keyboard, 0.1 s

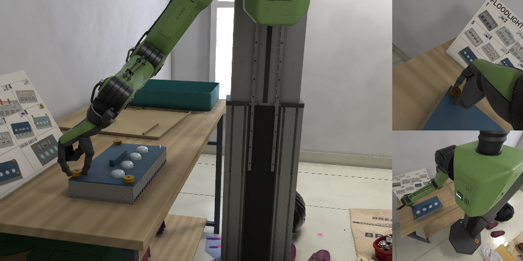R -292 393 955, 1 100 -1, -100 1 4, 11, tips 10 29 124, 19 64 125, 7 45 70, -10 41 62. Base. Camera 461, 0 28 96, 100 -2 0

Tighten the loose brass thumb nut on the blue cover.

> x11 thumb 1 0 0 index -1 0 0
